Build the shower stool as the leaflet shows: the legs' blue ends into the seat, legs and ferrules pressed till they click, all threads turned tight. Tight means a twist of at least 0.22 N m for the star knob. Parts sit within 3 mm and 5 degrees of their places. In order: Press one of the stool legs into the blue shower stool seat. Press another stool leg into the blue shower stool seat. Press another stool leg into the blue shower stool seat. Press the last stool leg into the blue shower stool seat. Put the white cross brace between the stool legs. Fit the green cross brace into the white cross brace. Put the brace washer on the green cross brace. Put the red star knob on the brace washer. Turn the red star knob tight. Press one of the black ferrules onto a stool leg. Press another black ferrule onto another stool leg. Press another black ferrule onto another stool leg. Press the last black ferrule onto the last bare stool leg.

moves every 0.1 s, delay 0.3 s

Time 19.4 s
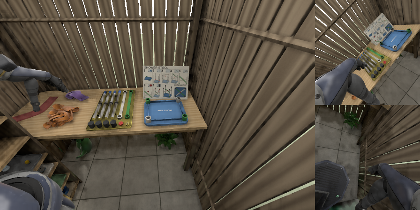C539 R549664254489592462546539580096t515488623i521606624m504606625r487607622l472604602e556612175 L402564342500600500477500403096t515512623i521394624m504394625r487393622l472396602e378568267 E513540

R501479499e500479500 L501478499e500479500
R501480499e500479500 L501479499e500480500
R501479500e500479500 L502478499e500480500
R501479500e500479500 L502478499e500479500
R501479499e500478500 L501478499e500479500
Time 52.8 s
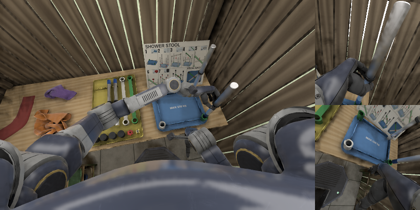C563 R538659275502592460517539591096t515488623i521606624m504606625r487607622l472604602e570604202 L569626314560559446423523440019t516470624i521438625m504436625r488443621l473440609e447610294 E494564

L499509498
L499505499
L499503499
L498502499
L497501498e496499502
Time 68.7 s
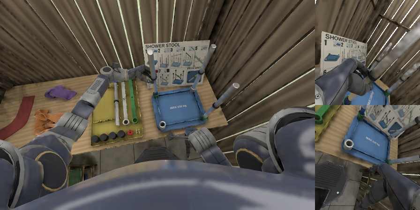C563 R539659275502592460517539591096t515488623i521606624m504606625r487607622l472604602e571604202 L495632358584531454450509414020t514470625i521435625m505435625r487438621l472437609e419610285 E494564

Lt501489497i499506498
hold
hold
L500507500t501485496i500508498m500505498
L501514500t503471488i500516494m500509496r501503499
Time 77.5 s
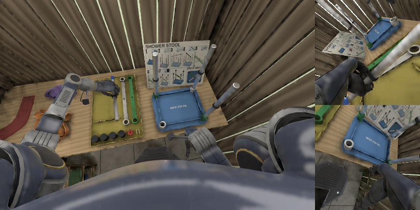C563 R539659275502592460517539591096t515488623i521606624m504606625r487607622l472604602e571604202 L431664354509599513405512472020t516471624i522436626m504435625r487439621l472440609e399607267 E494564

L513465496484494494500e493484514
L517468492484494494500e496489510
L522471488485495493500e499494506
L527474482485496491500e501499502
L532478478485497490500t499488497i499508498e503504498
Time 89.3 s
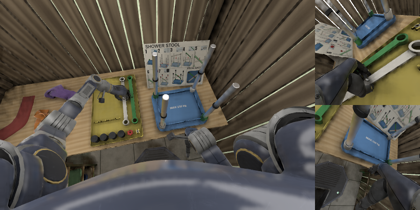C563 R538659275502592460517539591096t515488623i521606624m504606625r487607622l472604602e570604202 L442685355501600500402501481023t515474624i521437627m504436625r488438622l472440610e409606283 E494564

Li499510497l500501500
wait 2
L499491499
L500479499
L504467500500501500500e486491496
L508460500500502500500e485488499
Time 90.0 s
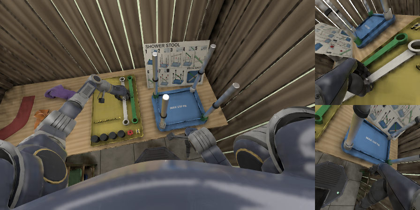C563 R539659275502592460517539591096t515488623i521606624m504606625r487607622l472604602e571604202 L442685355500600500402500482019t515471624i521437626m504437625r487438621l472442609e409606283 E494564

L512453500500503500500e486487502
L514449501500504500500
L514448501500504500500
L514449501499504500500
L514449501499504500500e493480512
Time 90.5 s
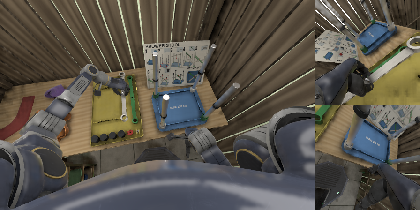C563 R539659275502592460517539591096t515488623i521606624m504606625r487607622l472604602e571604202 L446665355500600500401500485019t515471624i520437626m504437626r488439621l472442609e402601282 E494564

L515448501500504499500i500510497m501506498e494478514
L515448501500504499500e496478514
L514448501500504500500e499478516
L514448501500504500500e500476517
L515448501500504500500e502475517
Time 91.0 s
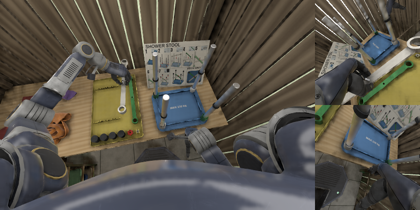C563 R539659275502592460517539591096t515488623i521606624m504606625r487607622l472604602e571604202 L453637356500600500400500493019t515471624i521437626m504437626r488439621l472442609e398592287 E494564

L515448501500504500500e504474518
L514448500500504500500e506474518
L514449500500503500500e507473517
L515449501500504500500e509470517
L518450499500505500500e513470518
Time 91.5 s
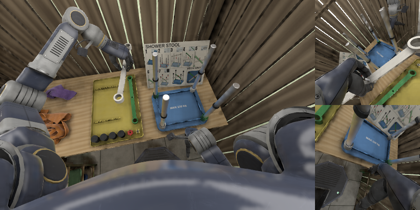C563 R539659275502592460517539591096t515488623i521606624m504606625r487607622l472604602e571604202 L461608357500600500400500500019t515471624i521437626m504437626r488439621l472442609e398578296 E494564

L524454497499506500500e517473517
L534464492500509500500e523479519
L543475488500512500500e527485518
L548487485500514500500e530491517
L550495483500515500500e532493516
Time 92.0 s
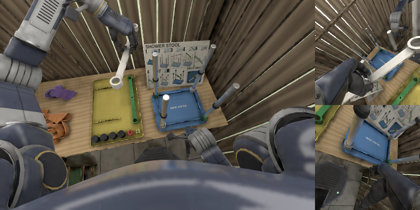C563 R539659275502592460517539591096t515488623i521606624m504606625r487607622l472604602e571604202 L471582357500600500401500510019t515471624i521437626m504437626r488439621l472442609e404563305 E494564

L550500482500515499500e532495514
L550500482500514499500
L550499482500514500500
L550499482500514500500
L550500482501514500500
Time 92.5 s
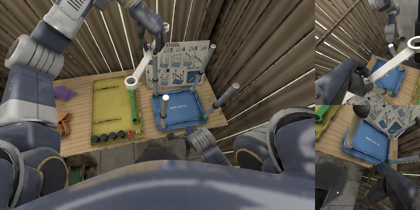C563 R538659275502592460517539591096t515488623i521606624m504606625r487607622l472604602e571604202 L497578348500600500407500536019t515471624i521437626m504437626r488439621l472442609e421558314 E494564

L549501482501514499500e545493505
L545504485500512499500e542493502
L538508490500509500500
L527511495500505500500i500509497m500507497
L517512498
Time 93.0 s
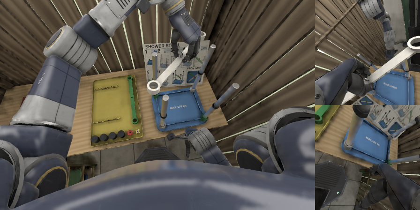C563 R538659275502592460517539591096t515488623i521606624m504606625r487607622l472604602e570604202 L525579339500600500420500560019t515471624i521437626m504437626r488439621l472442609e444555319 E494564

L507508500
L501502499501500499500
hold
hold
hold
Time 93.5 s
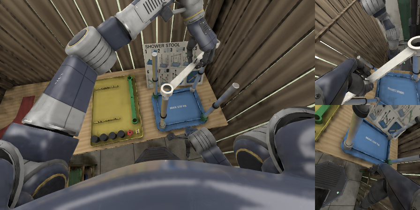C563 R538659275502592460517539591096t515488623i521606624m504606625r487607622l472604602e570604202 L536584338500600500424500565019t515471624i522438626m504437625r488439621l472442609e458555318 E494564

hold
hold
L498499499
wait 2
L499499498
hold
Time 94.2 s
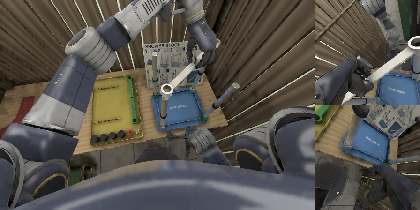C563 R538659275502592460517539591096t515488623i521606624m504606625r487607622l472604602e570604202 L536584338501600500424500565019t515471624i522438626m504437625r488440621l472442609e457555318 E494564

L499501498501500499500
L498504498503500497500
L497505498504500496500
L497505498504500497500
L498503498503500498500
L499501498
hold
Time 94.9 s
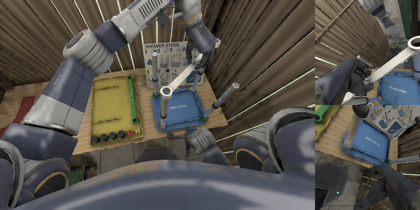C563 R538659275502592460517539591096t515488623i521606624m504606625r487607622l472604602e570604202 L536585338504600504424501565019t515471624i522438626m504437625r488440621l472442609e454557318 E494564

hold
L500503499501500499500
L500507500
L499508500
L499506499
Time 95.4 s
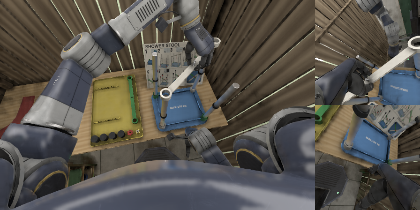C563 R538659275502592460517539591096t515488623i521606624m504606625r487607622l472604602e570604202 L535586338506600506424500565019t515471624i522438626m504437625r488440621l472442609e452559318 E494564

L499504498
hold
hold
hold
L499504499
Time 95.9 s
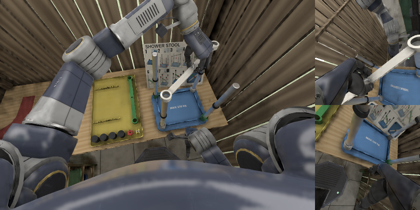C563 R538659275502592460517539591096t515488623i521606624m504606625r487607622l472604602e570604202 L536590338506600507424500565019t515471624i522438626m504437625r488440621l472442609e452561318 E494564

L499509499500500501500
L499512499e498504499
L500513498e499504500
L499521498e497510499
L499529499i499508498m500508496e497514498
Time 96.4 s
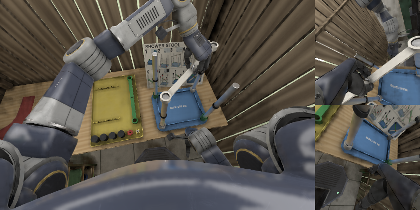C563 R538659275502592460517539591096t515488623i521606624m504606625r487607622l472604602e570604202 L536592338506600507424500565019t515471624i522438626m504437625r488440621l472442609e452562318 E494564

L499533499
L499535499
L499535499501500500500
L499535499
L499533499
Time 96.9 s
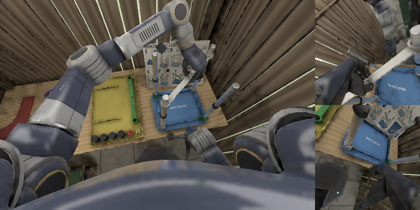C563 R538659275502592460517539591096t515488623i521606624m504606625r487607622l472604602e570604202 L536606338505600507424500565019t515472624i521437626m504437625r488440621l472442609e451568317 E494564

L499530499e500512496
L499523499e500507498
L499515499
L499511498
L499509498
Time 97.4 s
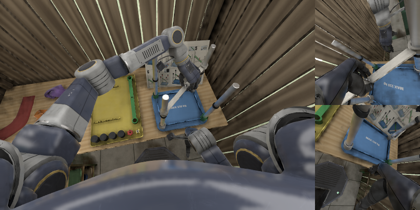C563 R538659275502592460517539591096t515488623i521606624m504606625r487607622l472604602e570604202 L536624338505600507424499565019t515472624i521437626m504438625r488440621l472442609e450578315 E494564

L499505499
hold
hold
Lt501492498i500504499m500504498
Lt500499500i500500501m500501500
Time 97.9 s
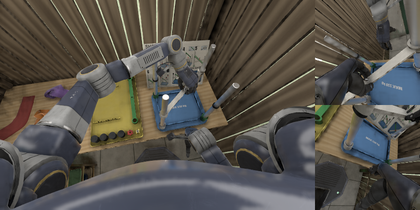C563 R538659275502592460517539591096t515488623i521606624m504606625r487607622l472604602e570604202 L536630338505600507424499565019t515472624i521438626m504438625r488440621l472442609e451580314 E494564

Lt500502500i500498500m500499500r500498500l500498500
Lt500503500i500497500m500497500r500497500l500497500
Lt500504500i500496499m500496500r500495500l500495500
Li500494499m500495500r500494500l500492500
Lt500501500i500496499m500497500r500495501l500491500
Li500498500r500496501l500492500
L500492499t500499500
L500481499i500501500
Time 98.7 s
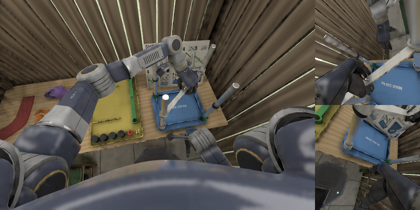C563 R538659275502592460517539591096t515488623i521606624m504606625r487607622l472604602e570604202 L536631338505600508424499565029t515476625i521432626m504433625r488435621l472437610e451580314 E494564

L497472498500499500500
L492469498499496500500
L484473497499492500500
L474480495498487501500e466496500
L468485494497483501500
